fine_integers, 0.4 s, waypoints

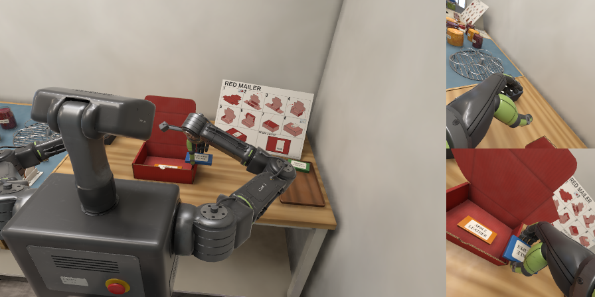R 508 -110 937, 0 1 -100, 100 -1 0, 53, tips 14 13 124, 20 81 125, 4 82 125, -12 82 121, -28 78 109. L 668 240 981, 85 -32 -43, -36 -93 -1, 60, tips 15 -9 125, 21 -84 125, 4 -85 125, -12 -85 122, -27 -87 109. Base. Camera -355 -233 1587, 82 1 -57, 7 -100 7
50846,-11040,93696,-22248,-22084,-17,5312,1416,1312,12403,2026,8078,12518,356,8171,12504,-1191,8230,12119,-2774,7762,10909,66796,24016,98091,24672,-4606,15613,5999,1497,-924,12462,2083,-8387,12528,419,-8457,12535,-1242,-8489,12162,-2717,-8673,10929,0,0,0

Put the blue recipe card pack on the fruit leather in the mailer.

54141,1182,91571,-22237,-22098,-57,3823,1459,3104,12116,2005,7163,12423,390,7559,12420,-1236,8027,12168,-2779,7744,10910,66767,24109,98062,24659,-4610,15611,5988,1502,-925,12463,2077,-8387,12512,423,-8416,12533,-1239,-8505,12163,-2723,-8686,10926,-9,2,1
